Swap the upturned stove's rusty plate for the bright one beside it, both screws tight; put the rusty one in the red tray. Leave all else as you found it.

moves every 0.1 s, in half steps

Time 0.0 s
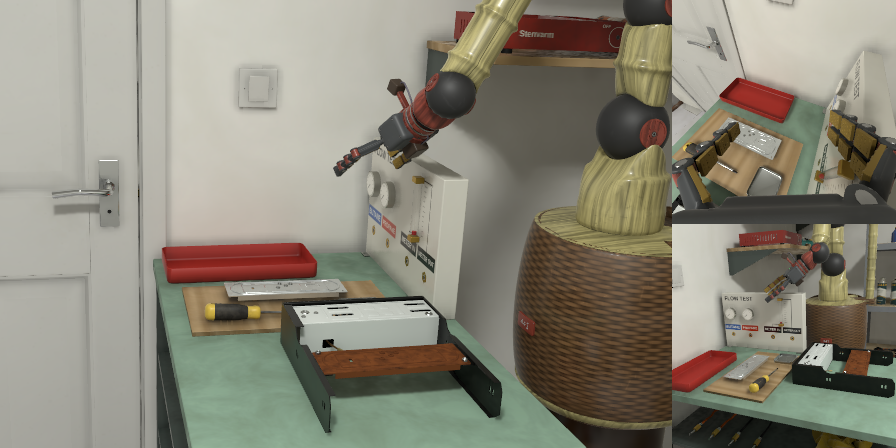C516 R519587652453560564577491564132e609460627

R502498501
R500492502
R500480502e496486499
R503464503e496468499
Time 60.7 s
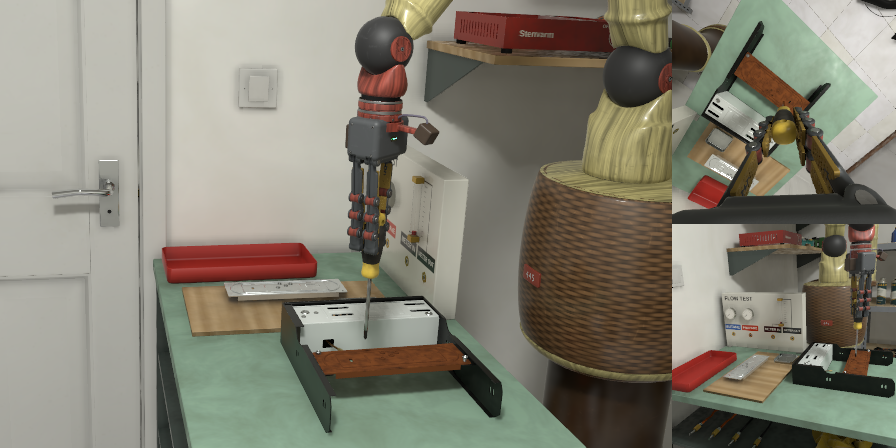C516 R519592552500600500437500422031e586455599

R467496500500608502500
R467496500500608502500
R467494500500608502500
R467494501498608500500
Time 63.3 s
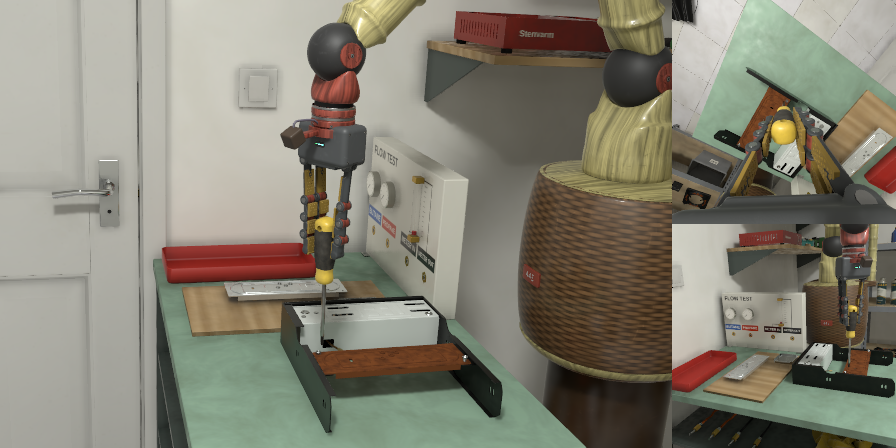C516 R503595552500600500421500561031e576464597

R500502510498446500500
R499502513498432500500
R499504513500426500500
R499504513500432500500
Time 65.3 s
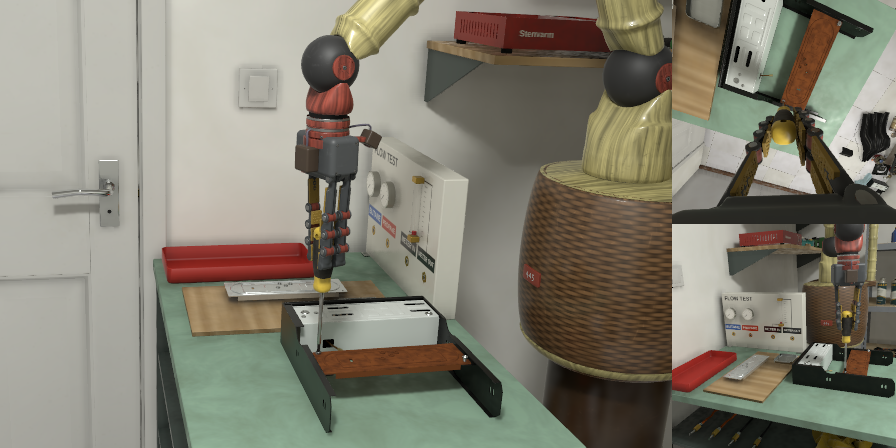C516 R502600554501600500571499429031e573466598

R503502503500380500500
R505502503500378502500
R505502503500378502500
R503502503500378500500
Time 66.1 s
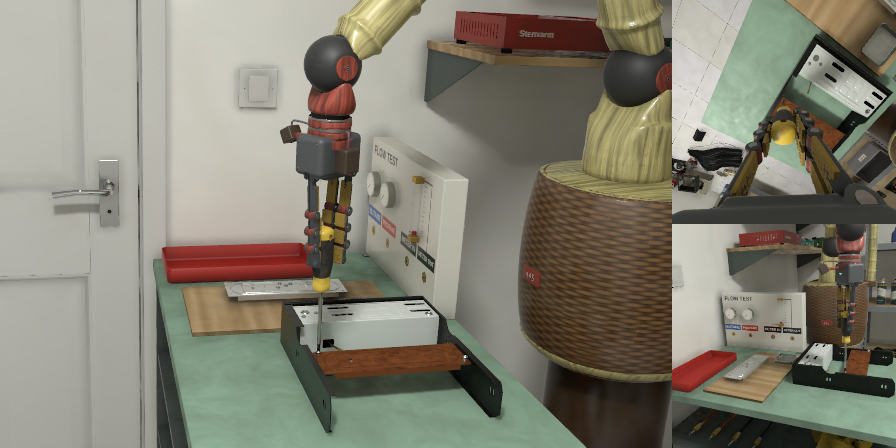C516 R502600554500600501555499583031e573466597

R503502505500378500500
R503502505500380500500
R503502505500388500500
R503502503500428500500
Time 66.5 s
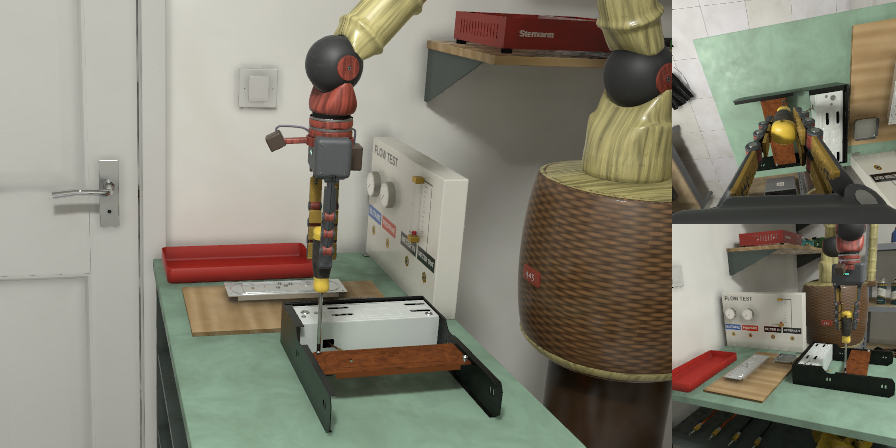C516 R502600554499600500476500597031e574465597

R503502503500472500500
hold
hold
R503492503
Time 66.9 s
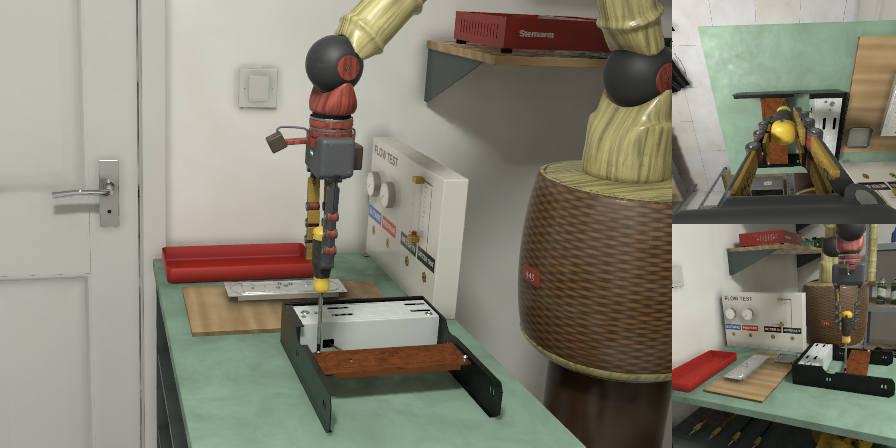C516 R502600554499600500471500596031e574465597

R503484503500508500500
R503482503500548500500
R501486504500592500500
R501494504500616502500
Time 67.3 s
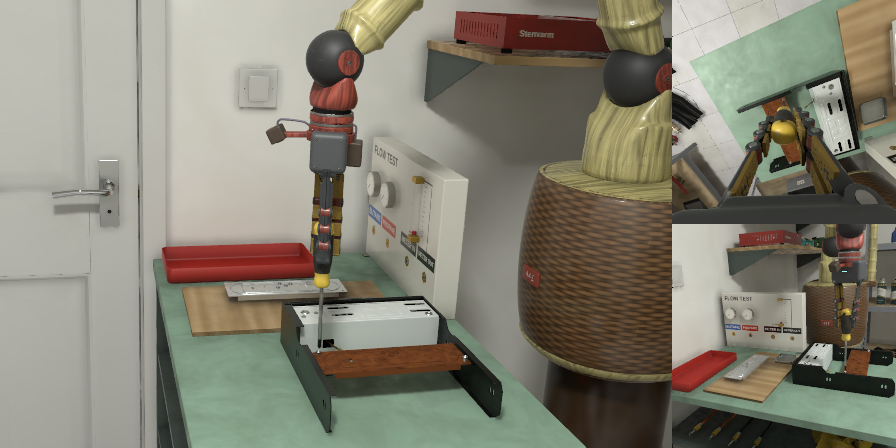C516 R502598555500600501515500599031e574464598

R500496502500620502500
R502496501500618500500
R500496502500618500500
R500496502500618500500
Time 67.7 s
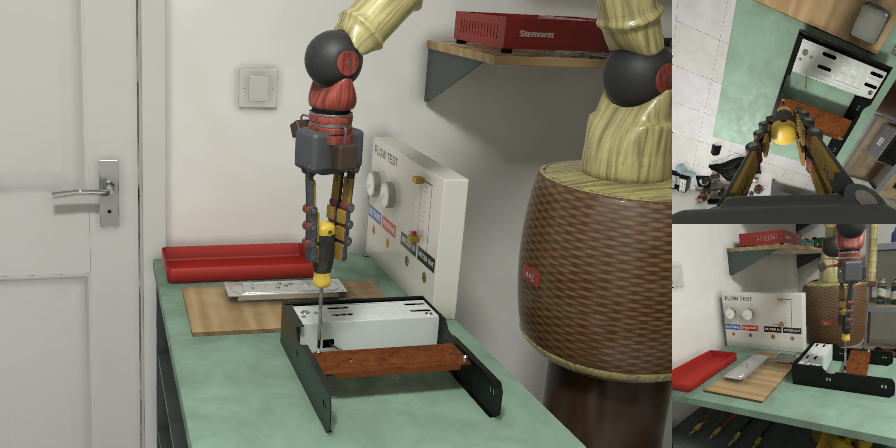C516 R502598554500600501585499552031e574464598

R500496502500620500500
R501494504500620500500
R501496504500620500500
R503496503500618500500
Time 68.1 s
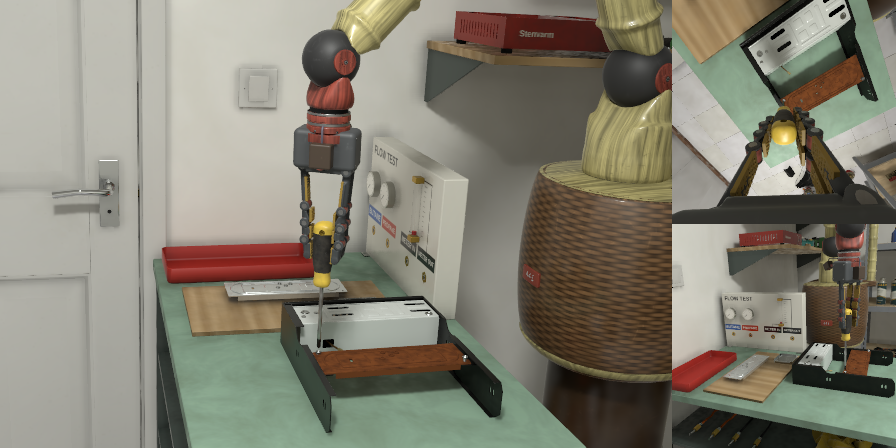C516 R502598554501600501595499468031e574465598

R503496503500618500500
R501496504500620500500
R501496504500620500500
R503496503500620500500
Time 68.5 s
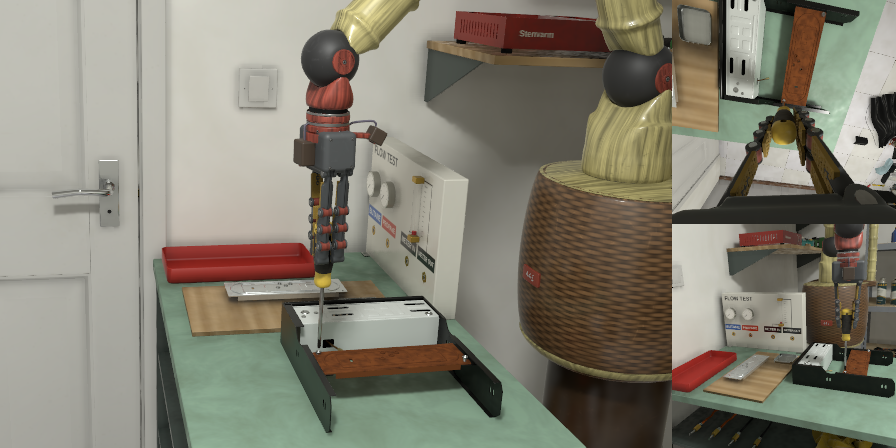C516 R502598554501600500546499411031e573465598

R503496503500620502500
R503496503500620500500
R502496501500618500500
R500496502500618500500
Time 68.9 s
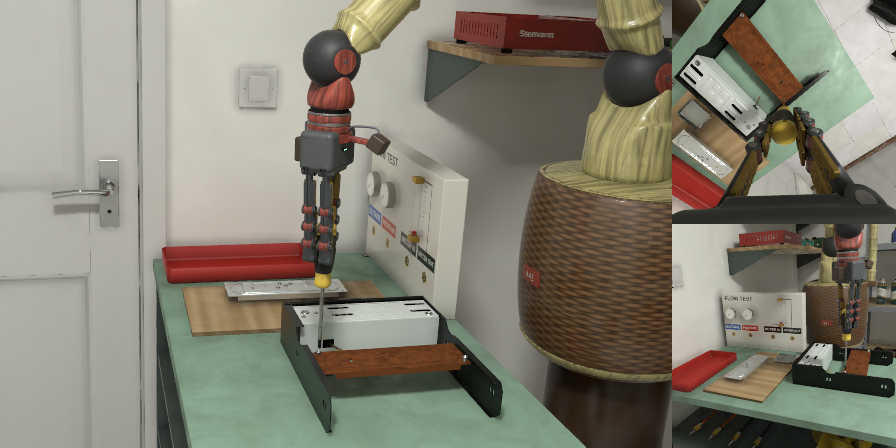C516 R502598554501600499452500412031e574464598

R503496503500620500500
R503496503500620500500
R503496503500610502500
R503506503500570502500
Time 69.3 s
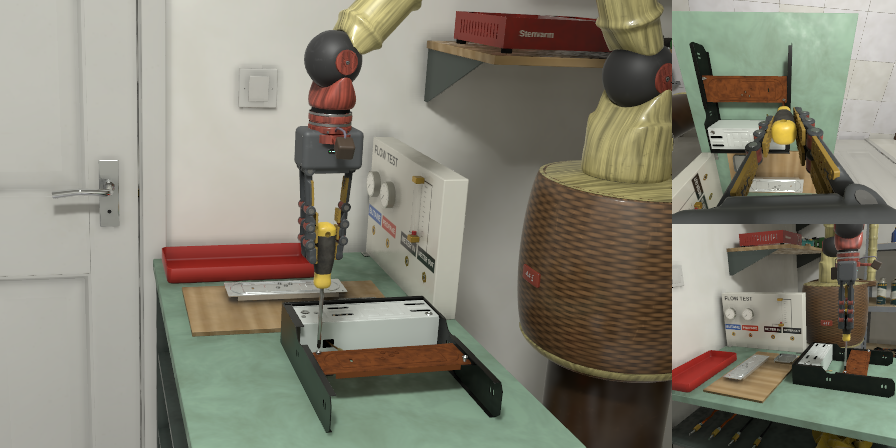C516 R502598555500600499403499474031e574464598

R503516503500520500500
R502514501500456500500
R500504502500408500500
R501504504498384500500
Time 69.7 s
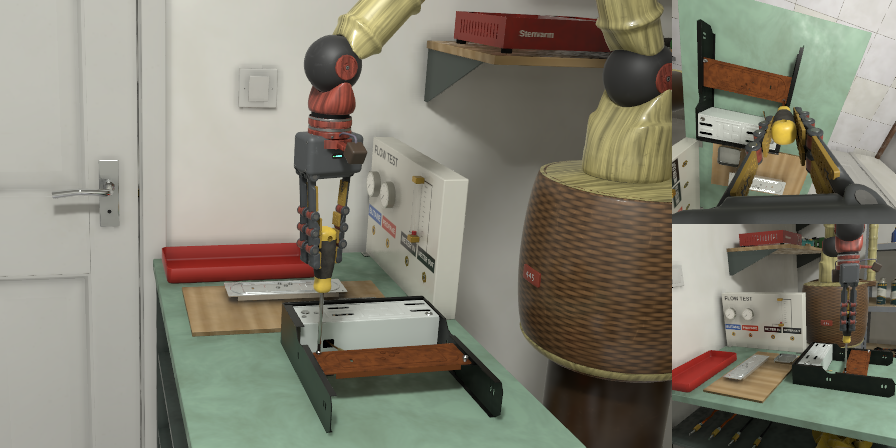C516 R502600554500600500414500448031e573465598

R501504504498380500500
R501504504500378500500
R502504501500378500500
R502504501500378500500
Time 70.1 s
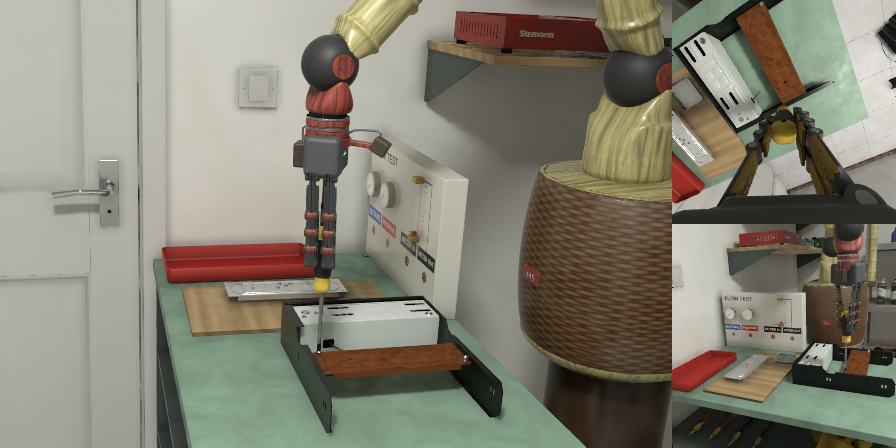C516 R502600554501600500495500400031e572466597

R503504503500378500500
R503504503498378500500
R503504503498378500500
R505504503500378500500
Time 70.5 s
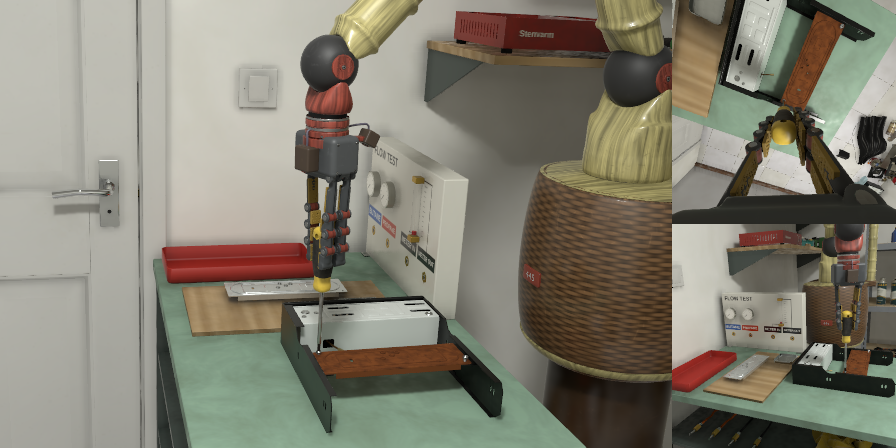C516 R502600554501600500573499432031e572466597

R505504503500380502500
R505504503500380502500
R503504505500378500500
R503504505500378500500
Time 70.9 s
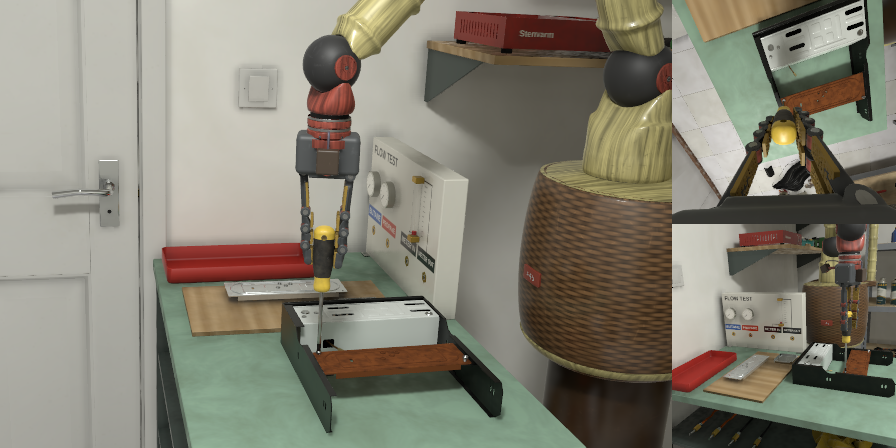C516 R502600554501600501599499512031e573466597

R503504505500378500500
R503504505500378502500
R503504505500378502500
R503504503500378502500
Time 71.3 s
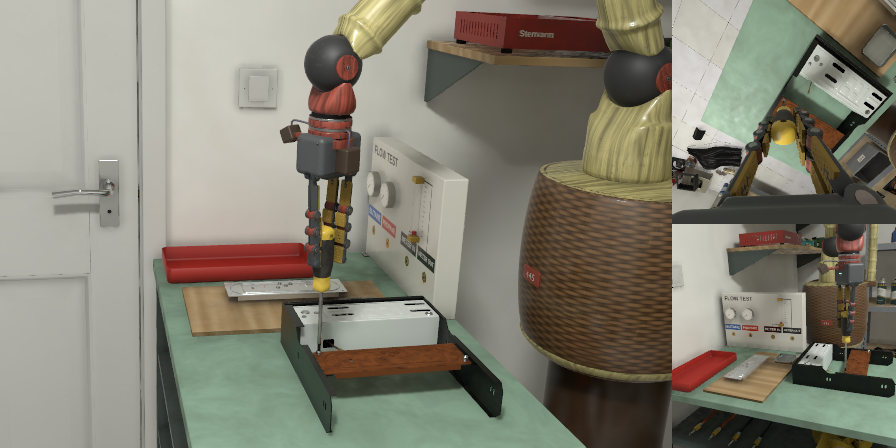C516 R502600554500600500554500584031e573465597

R501504504500378502500
R501504504500378502500
R501504506499388502500
R503504505499428502500
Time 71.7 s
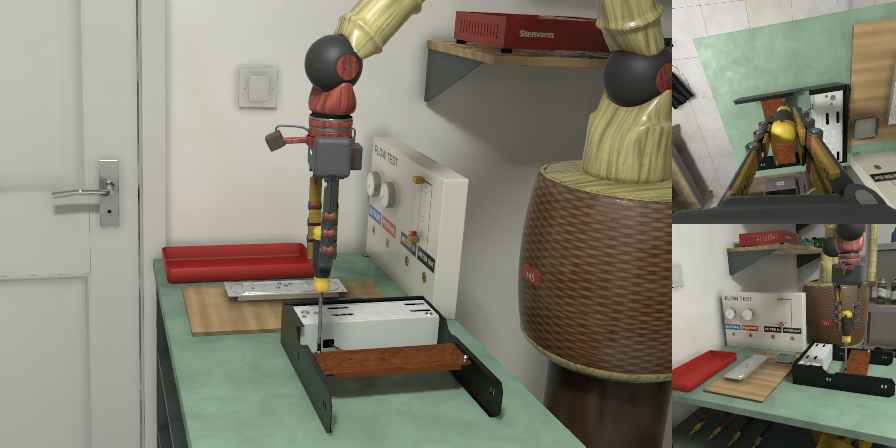C516 R502600554500600500477500597031e573465597

R503504503500470502500
hold
hold
R501494506
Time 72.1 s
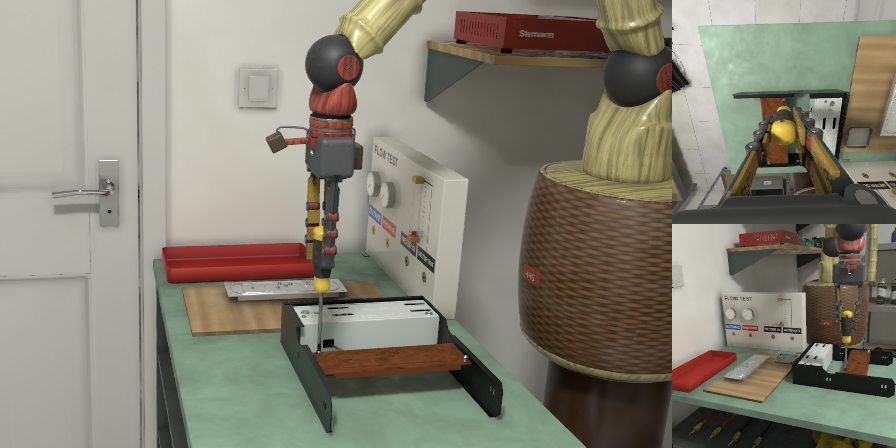C516 R502600554500600501471499596031e573465597

R501484506498508500500
R503482505498548500500
R503488503500592502500
R504494501500614502500
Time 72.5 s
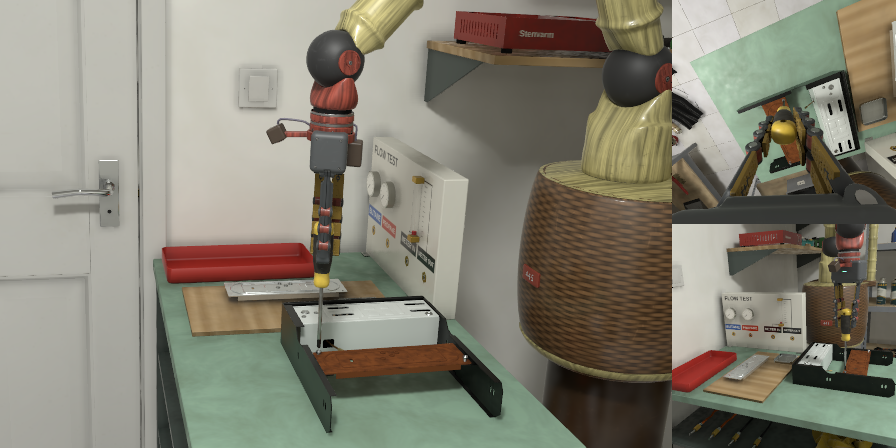C516 R502598555499600500515500599031e574463598

R502494501500618500500
R500496502500620500500
R499496504500620500500
R501496504500618500500
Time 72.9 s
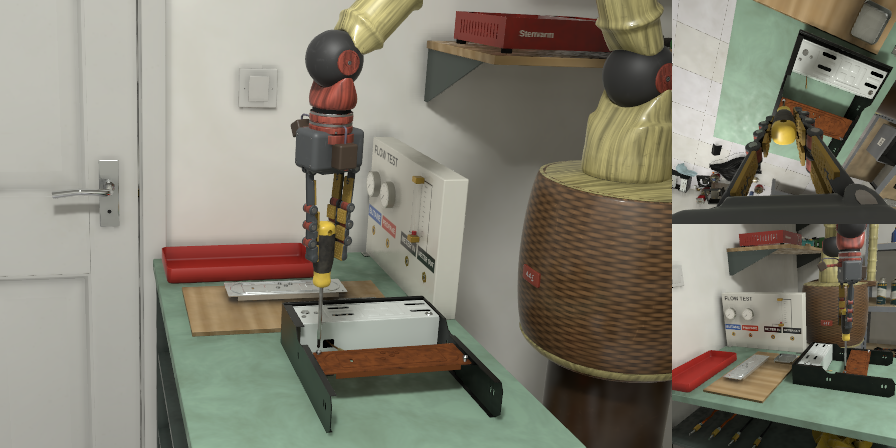C516 R502598554500600501585500552031e574464597

R501496504500618500500
R502496501500620500500
R502496501500620500500
R501496504500620500500
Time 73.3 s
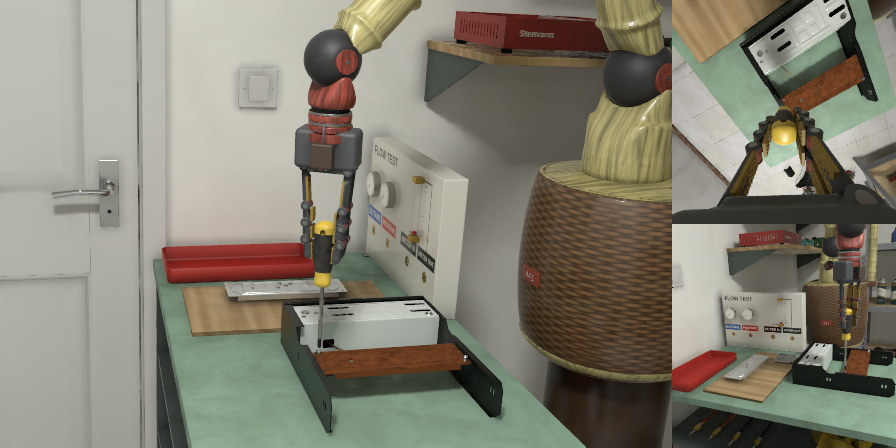C516 R502598554501600501595500468031e574464597

R501496504500620500500
R501496504500620500500
R503496503500618500500
R503496503500618500500
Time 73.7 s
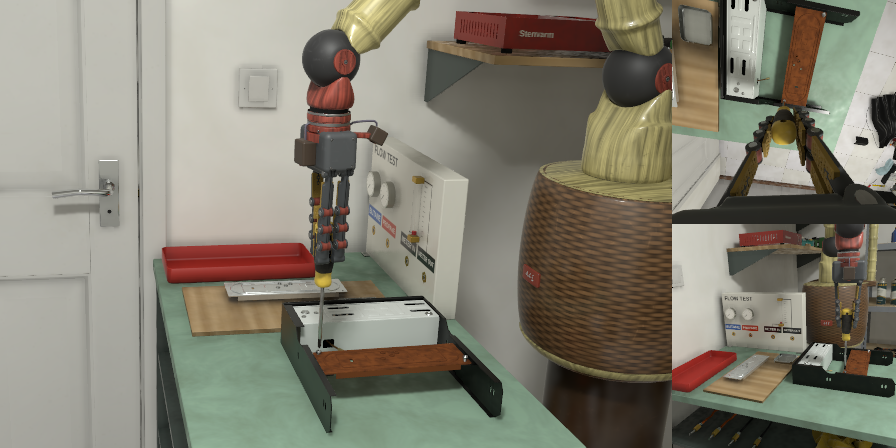C516 R502598554501600500537500407031e573464598

R503496503500620500500
R501496504500620500500
R501496504500620502500
R503496503500620502500
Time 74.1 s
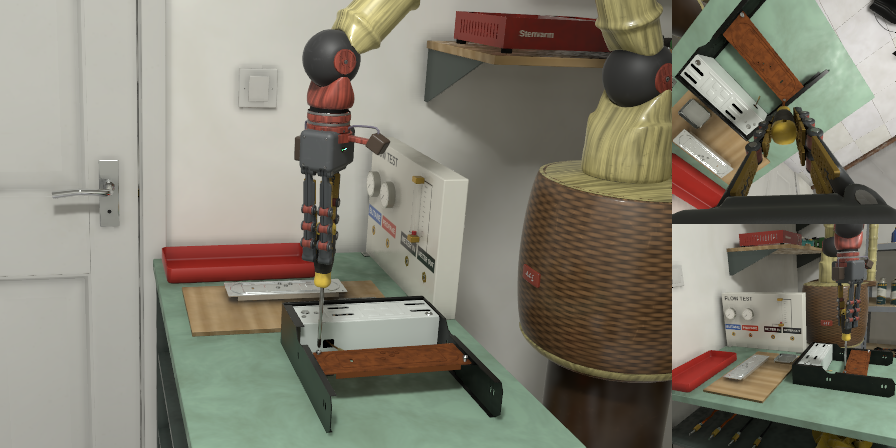C516 R502598555501600500462500408031e573464598

R504496501500620500500
R502494501500618500500
R500496502500610500500
R501508504498572500500
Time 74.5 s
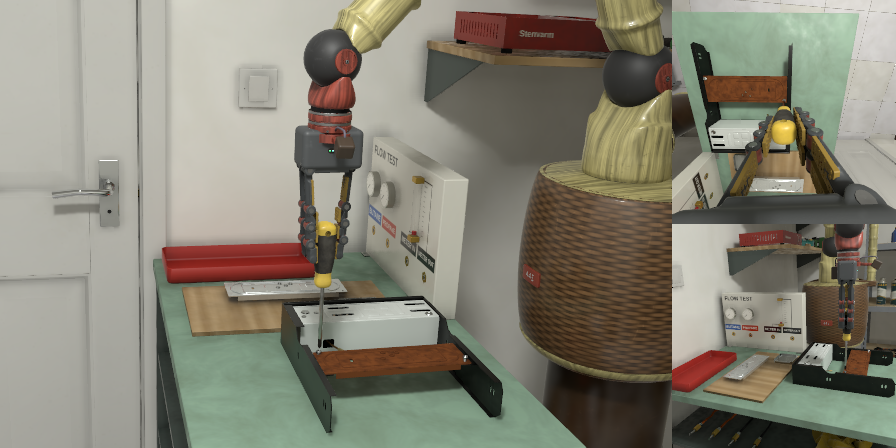C516 R502598554500600499403500474031e574464598

R503516503498520500500
R503512503500456502500
R502506501500408500500
R501504504500384500500
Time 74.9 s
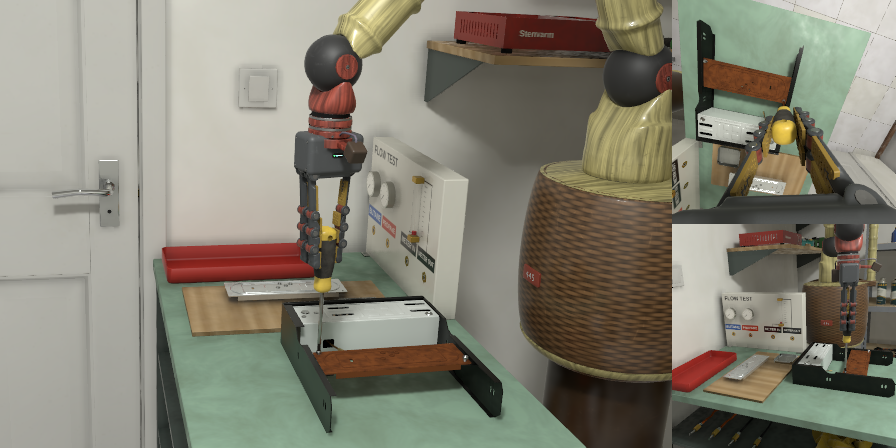C516 R502600554500600499420500440031e573465598

R501504504500378500500
R503504503500378500500
R503504503500380500500
R503504503500380500500
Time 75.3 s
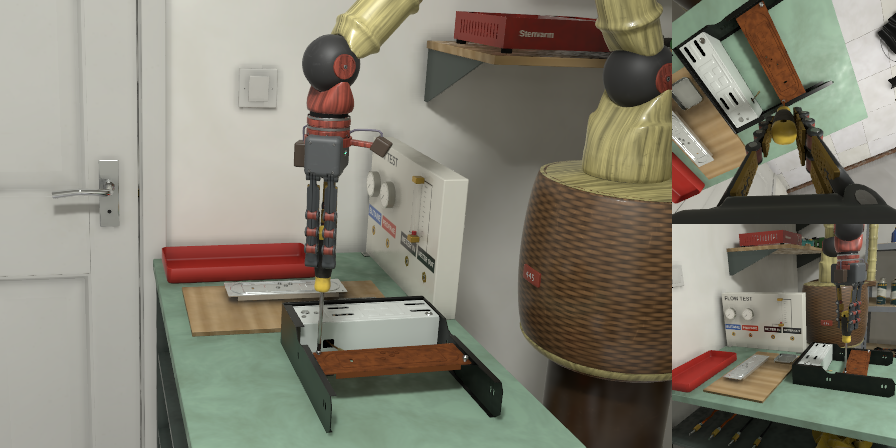C516 R502600554501600499495499400031e573465597

R503504503500378500500
R503504503500378500500
R503504503500378502500
R503504503500378502500
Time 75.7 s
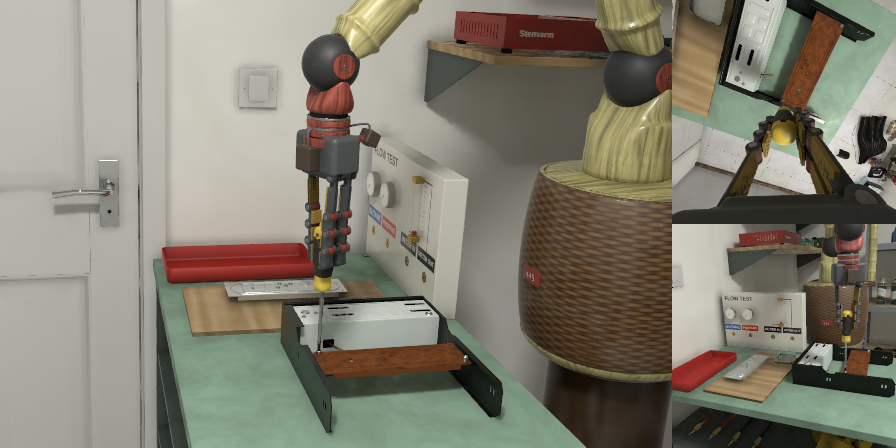C516 R502600554501600500573499432031e572465597

R503504503500378502500
R503504503500380500500
R503504503500380500500
R503504503500378502500
